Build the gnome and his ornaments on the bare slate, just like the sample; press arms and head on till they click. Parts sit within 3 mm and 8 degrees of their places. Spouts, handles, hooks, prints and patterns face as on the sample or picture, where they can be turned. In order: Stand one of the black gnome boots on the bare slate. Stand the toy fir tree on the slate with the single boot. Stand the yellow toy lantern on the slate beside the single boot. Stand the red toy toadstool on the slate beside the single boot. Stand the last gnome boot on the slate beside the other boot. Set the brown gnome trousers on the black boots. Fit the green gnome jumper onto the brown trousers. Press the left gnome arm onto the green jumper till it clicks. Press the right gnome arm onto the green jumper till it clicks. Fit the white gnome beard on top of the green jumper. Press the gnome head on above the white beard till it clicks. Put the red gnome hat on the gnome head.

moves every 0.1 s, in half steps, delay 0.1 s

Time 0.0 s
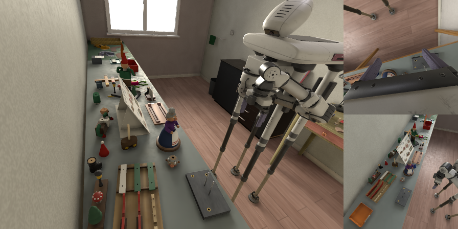C534 R603606419501600500529500404110e683589420

hold
R500494500
R500480500e500482500
R500464500e500466500
R500454500e499456499
R500454500e499456499
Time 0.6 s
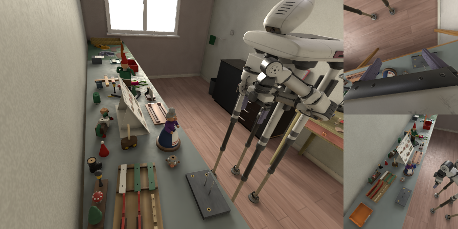C534 R603600419501600500529500404110e683585420

R500460500e500458500
R500476500e504470501
hold
hold
hold
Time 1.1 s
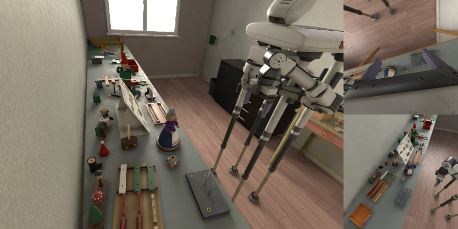C534 R604594419501600500529500404110e683576420

hold
hold
B501499501
B507496506
B517491514
B528485522
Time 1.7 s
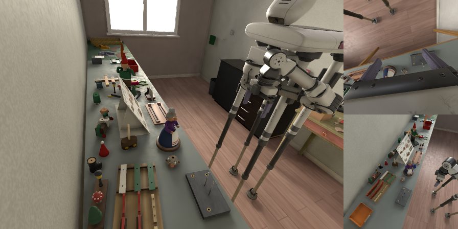C534 R603593419501600500530500404110e683576420

B538480530
B545476536
B551474541
B555472544
B558470546
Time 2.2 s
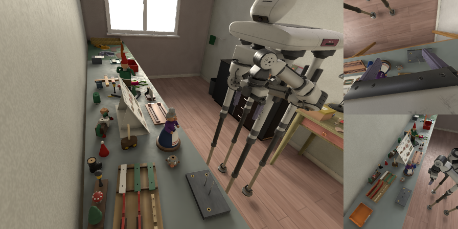C534 R589593413501600500542500409110e670576424

B559470546
B557471545
B553473543
B548476539
B541479533
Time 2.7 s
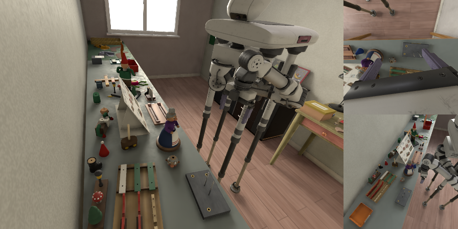C534 R572593402501600501557500418110e650576427

B533483526
B523487519
B513492511
hold
hold
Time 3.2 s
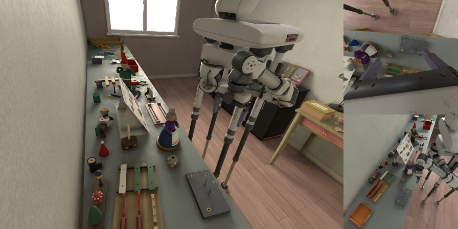C534 R565593397501600501563500422110e639576427

hold
hold
hold
hold
hold
R497488500e499482501
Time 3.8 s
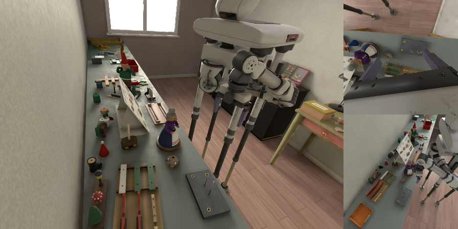C534 R565593397501600501563500422110e639576427

R487476499e497460503
R462476497499502501500e487432499
R433488495499506501500e474410492
R405506494499508501500e457402479
R385522492497510503489e440430450
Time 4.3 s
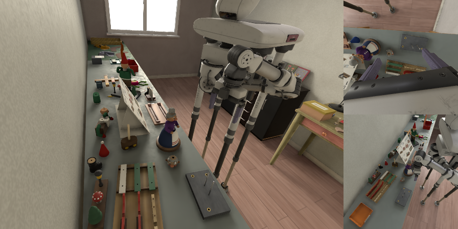C534 R557589396500600500561500421110e636562427

R374534489497512506500e424464424
R371540489497514506476e413484414
R371544492497514506500e406492416
R371546492496514507479e404500422
R371548492496516507500e398506427
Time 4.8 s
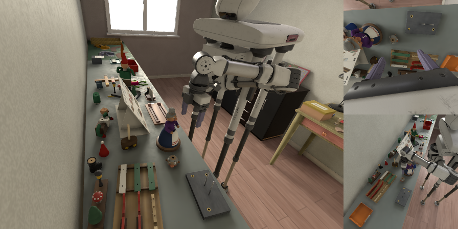C534 R525598393497600498552500415086e615551408

R371550492496516507489e391512435
R372550494497516506500e390518442
R374552492497518506496e389526449
R374554492496518507500e389530457
R374554492497516509500e391532467
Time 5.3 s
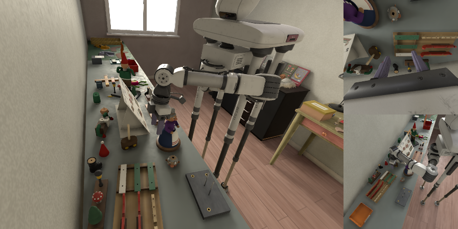C534 R491611390492600497539500408057e586554390

R375554493499516507500
R375556493497516506500
R378558493497516506500
R378560493499514507500e394542500
R381564493499512507500
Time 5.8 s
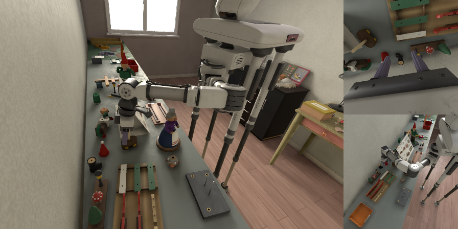C534 R461624388487599496526500403057e555564384

R385566494497512506500
R395566495499510504500
R411564496499508504500
R435560497e437536521
R456554497499502501500
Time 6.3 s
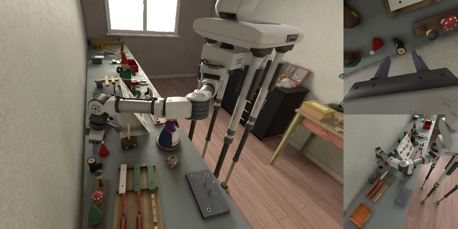C534 R428642386481598498515501401057e529577388

R477540498
R492528500
R497514500
hold
hold
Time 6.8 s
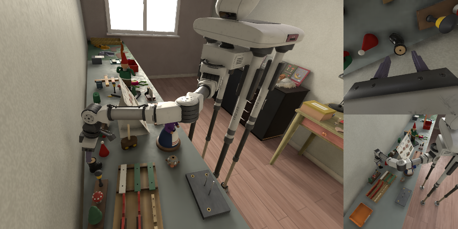C534 R422651385481598497514500401057e522583390

hold
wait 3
R500502500
R500504500
hold
hold
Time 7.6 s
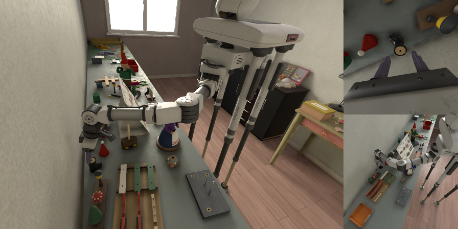C534 R422652385481598497514500401057e522583390

hold
R500508500500502500500
R499518501500504500500
R497532500500504500500
R496540499500504500500
R499544499e494518503
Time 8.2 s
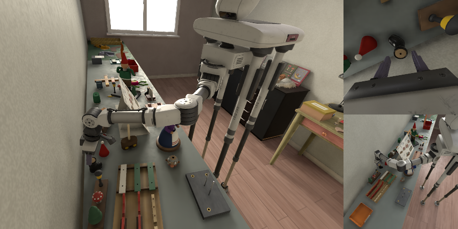C534 R421657385481598498512500401057e522585391

R500540500
R500528500
R500516500
R501508499
hold
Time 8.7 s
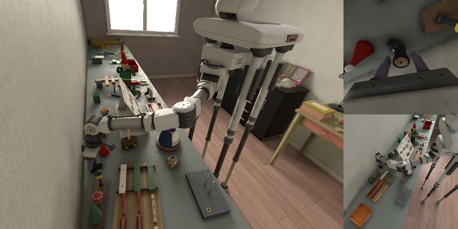C534 R421664385480598498511500401057e521590391

hold
R500500500500502500477
hold
hold
hold
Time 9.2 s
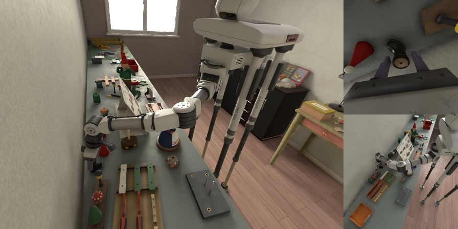C534 R421665385480598498510500400057e521590391

hold
hold
hold
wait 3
R500486500
R503468500
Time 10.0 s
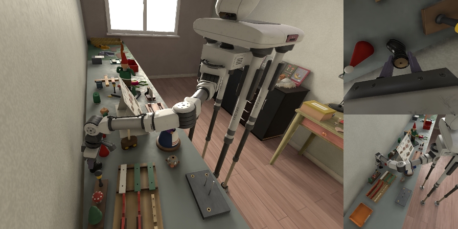C534 R421665385481598498510500400037e521590391

R511444500500502500500
R525426496500506500500e528456485
R555416494500510500500e556446475
R583416493500512500500e587448468
R606428489500516500500e608460469
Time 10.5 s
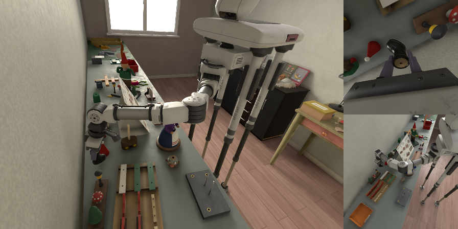C534 R430647384480598499505499400037e528581388

R617442486501518499500e618466476
R624454487501518499500e620474483
R627462487501518499500e624478492
R630468487501520499500e625486501
R630472487501520499500e626490511
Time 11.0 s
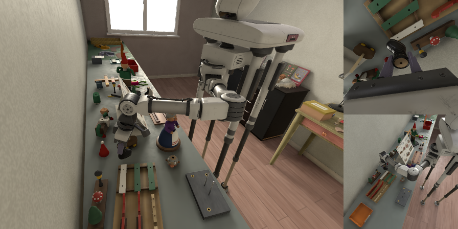C534 R463633381480598502488499401037e560572382

R630474487501520499500e624494519
R633478486501520499500e626498529
R633480486501520499500e623502538
R633482486500520500500e618508546
R634486485501520499500e611508554
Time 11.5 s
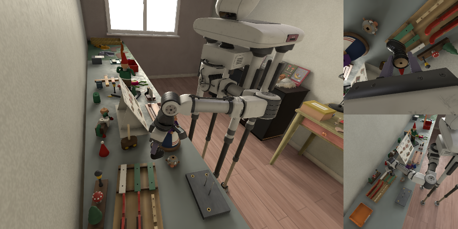C534 R498627379482598506470500405037e594570389

R634488485501518499500e604508561
R633490486500518500500e600514568
R631494488500516500500e589514572
R623502488501512499500e579518571
R607510487501510499500e560514561
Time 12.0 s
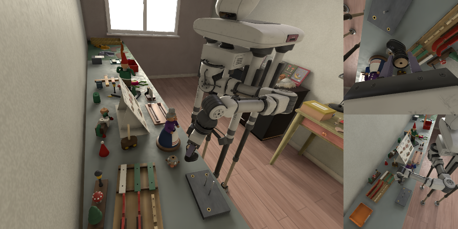C534 R534624376483598509455500410037e623573407

R583522490
R558528494
R532526497499502499500
R513522498
R503512500
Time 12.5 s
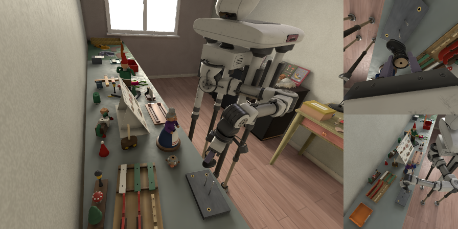C534 R550630374483598509452500413037e634578419

R501504499
hold
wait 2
R504502496
R510506490
R515514484503500500500
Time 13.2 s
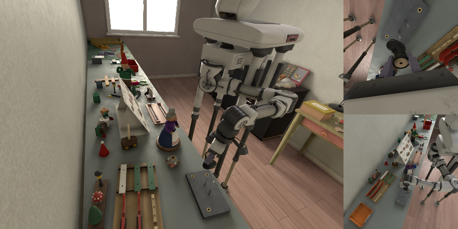C534 R551631374484598509452500413037e634579419

R516520482
R510522490
R503520497
R500514500
R500510500
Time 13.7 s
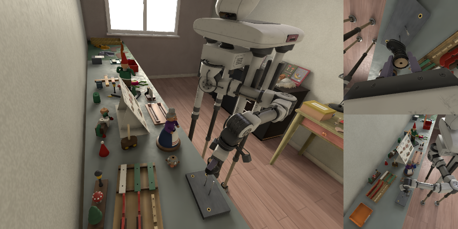C534 R554636371483598511452501413037e634582420

R500506500
hold
hold
R500510500e501498501
R500522500e500502500
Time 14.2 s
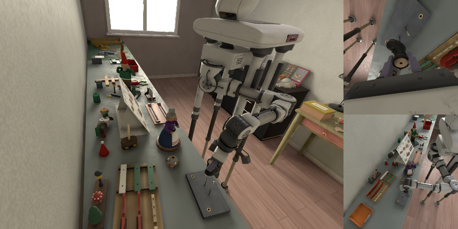C534 R554637371484598510452501413037e634583420

R500538500
R500554500
R500562500
R500564500
R500558500e499522501
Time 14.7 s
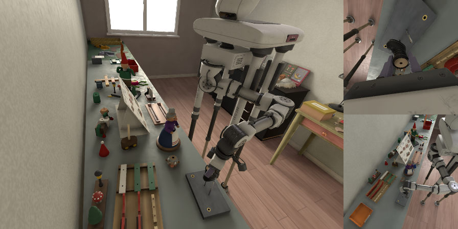C534 R554649371483598511452501413037e634589420

R500548500
R501532501
R500518500500498500520
R500508500
hold
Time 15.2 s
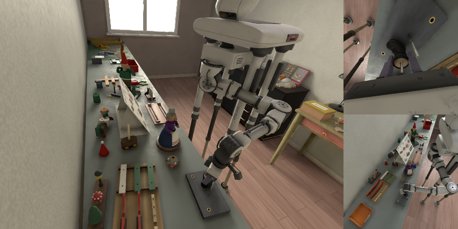C534 R554660371483598510452501412037e634594420

hold
hold
hold
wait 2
R500488500
R500470500
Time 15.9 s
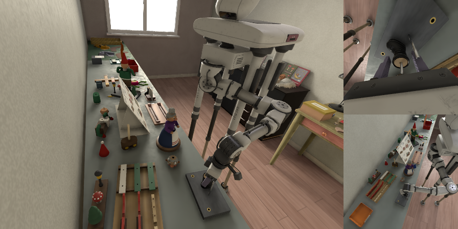C534 R554660371483598510452501412057e634594420

R501446499
R499428499e503462497
R487426496500498500500e494458489
R468432490500496500500e484466477
R441446478500490500500e464470453
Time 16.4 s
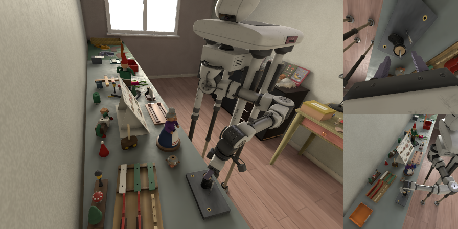C534 R553646370483598510453501412057e634587419

R415464468501484501497e444480437
R401472463501482501500e434484430
R398480460500480503500e425488433
R397486461500478503500e426490439
R397492461500476503500e421494444
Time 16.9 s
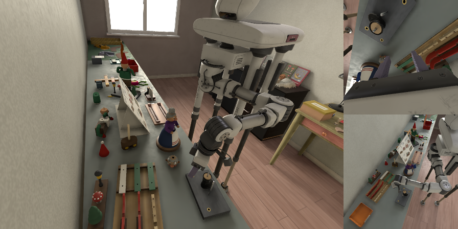C534 R531635361482598508466501406057e619580403

R397492459499474501495e417492448
R398496460499474501493e416494455
R398496460499474501500e412494459
R398498460499474501500e410492465
R395498460500474503500e407494471
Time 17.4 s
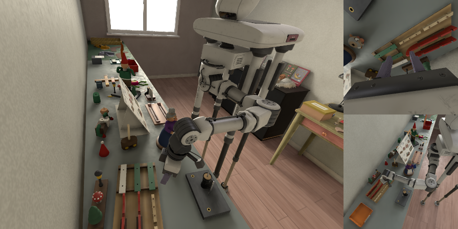C534 R503633350479598504489501401047e595579389

R398500460500474503500e403498475
R398504460499476501500e402500482
R398506460497476500500e396502488
R399506459499478501500e391506494
R399510459499480501500e387508501
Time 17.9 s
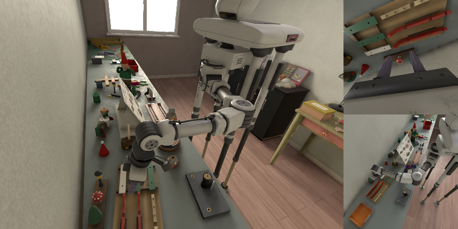C534 R475633339477597498512501401047e567578382

R404518460499480501500e384510510
R411526464497484500500
R430534470497490500500
R451538479497494500500
R474534487
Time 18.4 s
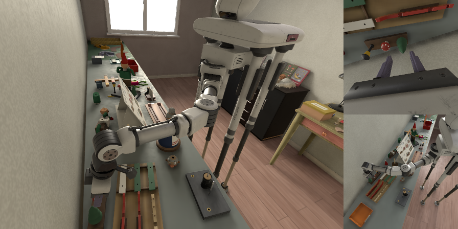C534 R451636330477597495527501404047e536582385

R491524492
R500512497
R500506500
hold
hold
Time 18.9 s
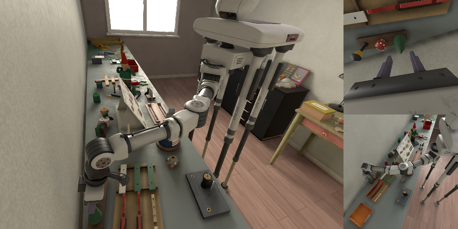C534 R446643327477597493529500404047e530585387

hold
R499506499
R499516499
R497532497501500501500
R497542497
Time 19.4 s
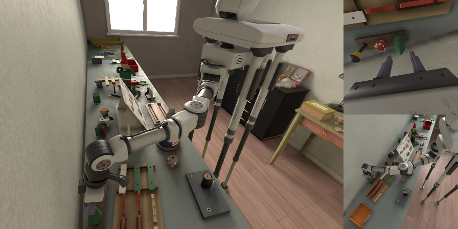C534 R446645327477597493529500404047e530586387

R499544499
R500538497
R500528500
R500518500
R500508500
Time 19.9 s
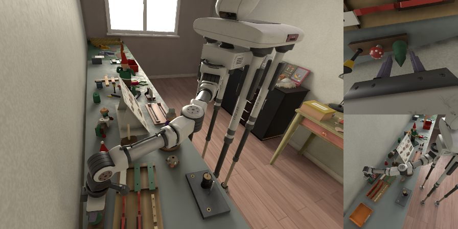C534 R445655326476597494529501404047e528591388

hold
R500500500500498500476
hold
hold
hold
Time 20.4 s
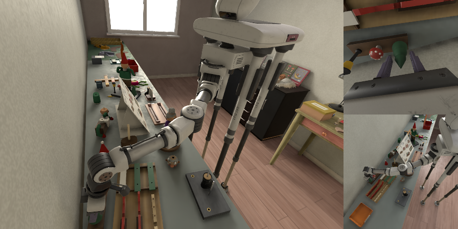C534 R445656326476597494529501404043e528592388

hold
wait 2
R500498500
R500496500
R500490500
R500482500
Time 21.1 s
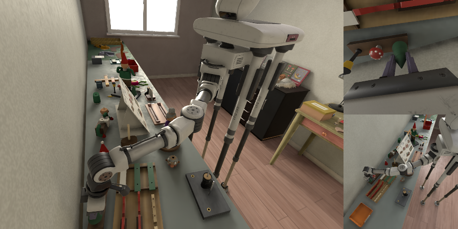C534 R445655326476597494529501404027e528592388

R500478500e499482499
R500478500
R500486500
hold
hold
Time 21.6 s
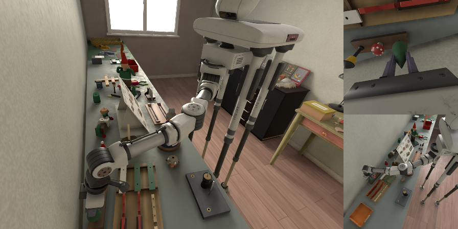C534 R445651326476597493529501404027e528589388

R500486500
R503468500
R513442501
R527424503
R553422508e574456479
